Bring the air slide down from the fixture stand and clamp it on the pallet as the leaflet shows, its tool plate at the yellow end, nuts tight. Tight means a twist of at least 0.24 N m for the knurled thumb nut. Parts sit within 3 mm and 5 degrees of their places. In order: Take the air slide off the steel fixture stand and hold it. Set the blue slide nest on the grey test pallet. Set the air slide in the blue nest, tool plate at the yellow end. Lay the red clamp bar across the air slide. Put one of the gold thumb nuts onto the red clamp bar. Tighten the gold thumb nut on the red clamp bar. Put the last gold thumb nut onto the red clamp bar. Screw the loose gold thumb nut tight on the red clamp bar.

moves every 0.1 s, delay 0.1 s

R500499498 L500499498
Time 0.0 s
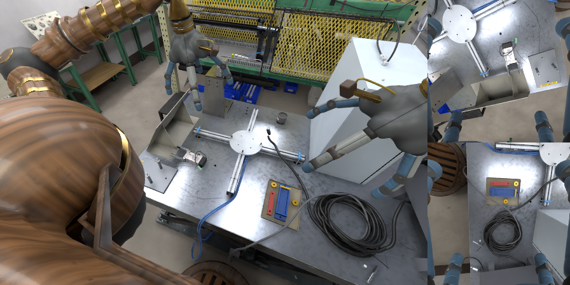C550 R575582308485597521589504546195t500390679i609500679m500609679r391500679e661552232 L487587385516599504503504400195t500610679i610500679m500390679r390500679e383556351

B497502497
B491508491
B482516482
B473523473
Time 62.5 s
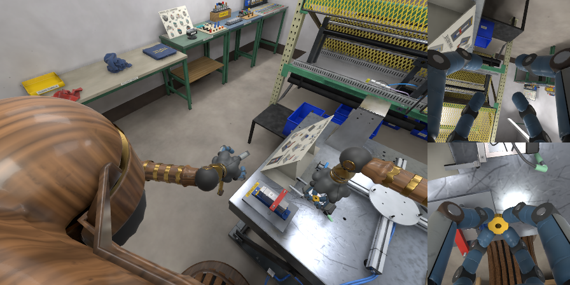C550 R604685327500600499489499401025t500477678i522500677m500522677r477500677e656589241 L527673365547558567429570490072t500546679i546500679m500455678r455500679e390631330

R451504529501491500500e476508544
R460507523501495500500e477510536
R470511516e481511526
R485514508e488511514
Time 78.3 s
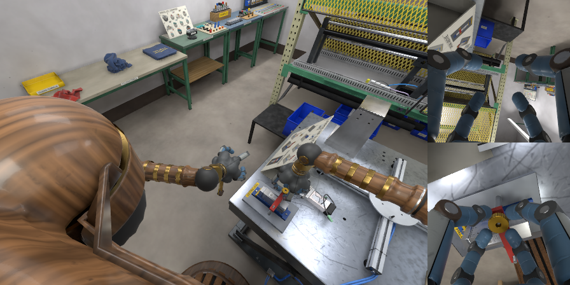C550 R585698339500600499486499401032t500474679i526500679m500526679r475500679e644599258 L527674365547558567429570490072t500546679i546500679m500455678r455500679e390631330

R500500499501486500500t500505500i495500500m500494500r505500500
Rt500503499i499500499m500497499r502500499
Rt500505497i491500495m500492495r510500495
Rt500510494i484500491m500485491r518500490
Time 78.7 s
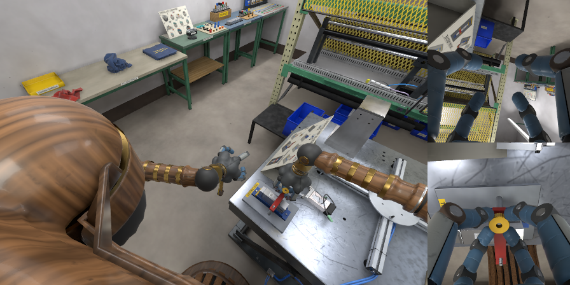C550 R585698339500600500498500400027t500477679i524500679m500523679r478500679e644598258 L527674365547558567429570490072t500546679i546500679m500455678r455500679e390631330

Rt500513493i479500489m500481489r521501488
R501498498500506500500
R501498498500524500500e499505499
R501497498500541500500t500512493
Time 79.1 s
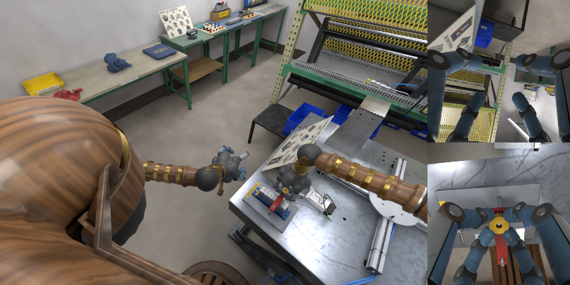C550 R585698338500600500482500402024t500478678i523499678m500522678r479500678e644599257 L527674365547558567429570490072t500546679i546500679m500455678r455500679e390631330

R501497498500547500500
R501498498500548500500r520499488e497516495
R501498498500549500500
R501497498500550500500
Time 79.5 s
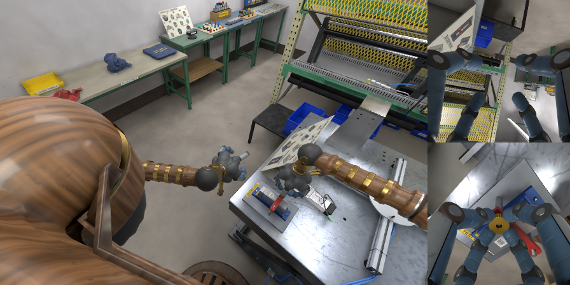C550 R585698339500600500421500439024t500478678i523499678m500522678r479500678e643606254 L527674365547558567429570490072t500546679i546500679m500455678r455500679e390631330

R501497498500551500500e494518495
R500498498500551500500
R500498498500550500500
R500497497500550500500e492519495
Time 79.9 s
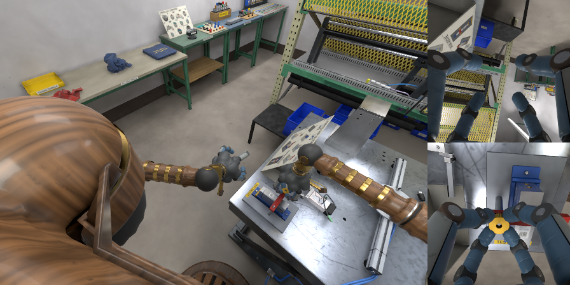C550 R585698339499600500401499511024t500478678i523499678m500522678r479500678e641616250 L527674365547558567429570490072t500546679i546500679m500455678r455500679e390631329

R500497497500550499500
R500498498500550500500
R500497498500550500500e489521495
R500497498500550500500
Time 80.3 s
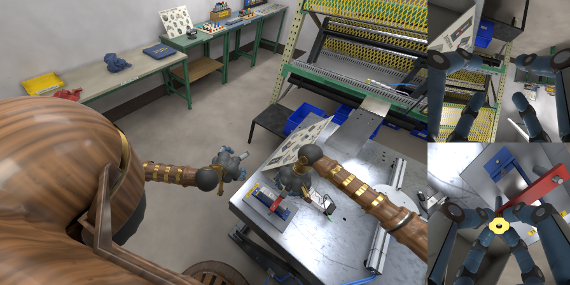C550 R585698339500600500436500577024t500478678i523500678m500522678r479500678e637625247 L527674365547558567429570490072t500546679i546500679m500455678r455500679e390631329

R500498498500550500500
R500497498500551500500i481501489m498482490r521498489e486521496
R500497498500551500500
R499498498500550500500
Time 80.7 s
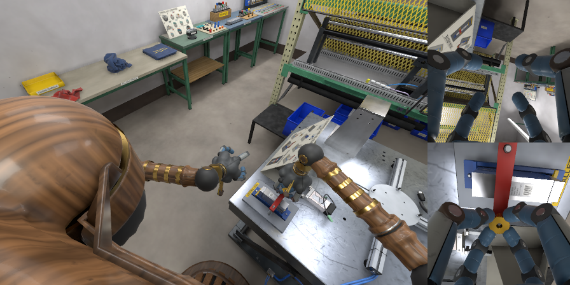C550 R585698338499600500508500600024t500478678i523500678m500522678r479500678e630635244 L527674365547558567429570490072t500546679i546500679m500455678r455500679e390631330

R499497498500550499500e482520497
R499497498500550499500
R500498499500550500500
R500497499500550500500e479519498
